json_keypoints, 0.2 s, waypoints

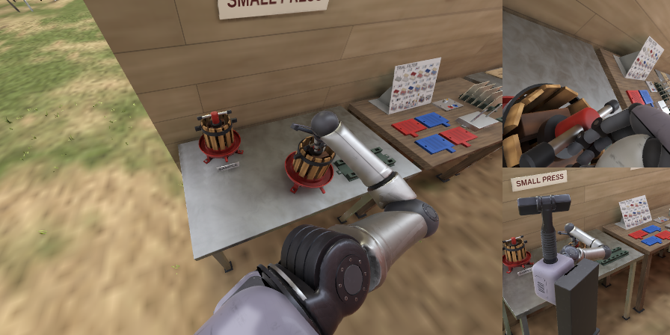R 295 -543 246, -1 -1 -100, 17 -99 0, 6, tips 12 30 105, 20 49 106, 5 49 105, -8 34 56. Base. Head -40 52. Camera 105 -51 713, 47 -39 -79, -64 -77 0
{"arm": {"points": [295.7, -542.4, 366.1, 292.8, -530.2, 246.0, 297.2, -556.0, 246.2], "thumb": [11.5, 30.2, 105.0], "index": [20.1, 48.8, 105.7], "middle": [5.1, 49.0, 105.3], "ring": [-8.4, 33.7, 55.8]}, "base": [0.0, 0.0, 0.000], "head": [-0.697, 0.909]}

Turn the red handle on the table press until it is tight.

{"arm": {"points": [345.8, -554.7, 365.6, 342.8, -541.7, 245.6, 347.3, -568.1, 245.6], "thumb": [12.4, 29.6, 104.4], "index": [20.3, 48.5, 105.6], "middle": [5.0, 48.9, 105.3], "ring": [-8.4, 33.8, 56.4]}, "base": [0.0, 0.1, 0.000]}
